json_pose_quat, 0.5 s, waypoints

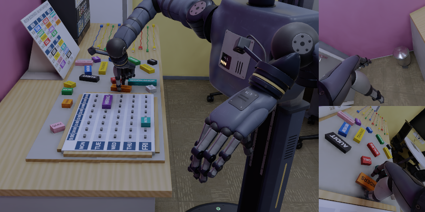R 267 -496 36, 0 0 -100, -63 -77 0, 29, tips 15 17 125, 14 77 125, 7 43 74, -10 40 66, -21 39 60. L 440 360 276, 0 0 -100, -100 0 0, 96, tips 15 12 123, 21 -106 124, 4 -106 125, -13 -107 122, -28 -104 102. Base. Camera 790 743 638, -44 -77 -46, -88 48 3
{"right": {"position": [0.267, -0.496, 0.036], "rotation": [0.001, 0.942, -0.336, -0.001], "gripper": 0.029, "thumb": [0.015, 0.017, 0.125], "index": [0.014, 0.077, 0.125], "middle": [0.007, 0.043, 0.074], "ring": [-0.010, 0.040, 0.066], "little": [-0.021, 0.039, 0.060]}, "left": {"position": [0.440, 0.360, 0.276], "rotation": [0.001, 0.707, -0.707, 0.000], "gripper": 0.096, "thumb": [0.015, 0.012, 0.123], "index": [0.021, -0.106, 0.124], "middle": [0.004, -0.106, 0.125], "ring": [-0.013, -0.107, 0.122], "little": [-0.028, -0.104, 0.102]}, "base": [0.000, 0.000, 0.000]}

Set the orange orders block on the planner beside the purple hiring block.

{"right": {"position": [0.266, -0.497, 0.032], "rotation": [0.001, 0.942, -0.336, 0.000], "gripper": 0.014, "thumb": [0.016, 0.026, 0.125], "index": [0.015, 0.068, 0.125], "ring": [-0.010, 0.040, 0.065]}}
